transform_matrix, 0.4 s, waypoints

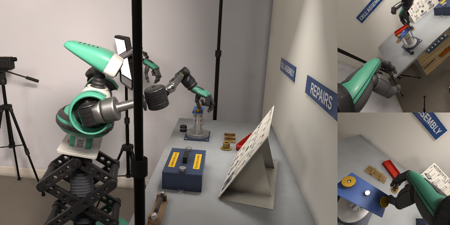R 625 36 174, 8 -2 -100, 96 -25 8, 25, tips 14 30 123, 23 70 126, 6 71 125, -10 40 66, -21 39 60. L 361 400 262, -1 0 -100, -91 41 1, 34, tips 15 -23 124, 24 -71 125, 6 -71 125, -10 -40 66, -22 -39 60. Base. Camera 284 -1587 629, 9 96 -28, 100 -9 1
right matrix: 0.252 0.965 0.076 0.625 0.968 -0.252 -0.020 0.036 -0.001 0.078 -0.997 0.174; gripper: 0.025; thumb: 0.014 0.030 0.123; index: 0.023 0.070 0.126; middle: 0.006 0.071 0.125; ring: -0.010 0.040 0.066; little: -0.021 0.039 0.060
left matrix: -0.414 -0.910 -0.009 0.361 -0.910 0.414 -0.005 0.400 0.008 0.006 -1.000 0.262; gripper: 0.034; thumb: 0.015 -0.023 0.124; index: 0.024 -0.071 0.125; middle: 0.006 -0.071 0.125; ring: -0.010 -0.040 0.066; little: -0.022 -0.039 0.060
base: 0.000 0.000 0.000

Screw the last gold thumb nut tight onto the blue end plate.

right matrix: 0.248 0.966 0.068 0.599 0.969 -0.246 -0.024 0.051 -0.007 0.072 -0.997 0.173; gripper: 0.033; thumb: 0.012 0.022 0.125; index: 0.024 0.070 0.126
left matrix: -0.414 -0.910 -0.009 0.360 -0.910 0.414 -0.005 0.401 0.008 0.006 -1.000 0.262; gripper: 0.033; thumb: 0.015 -0.022 0.124; little: -0.021 -0.039 0.059
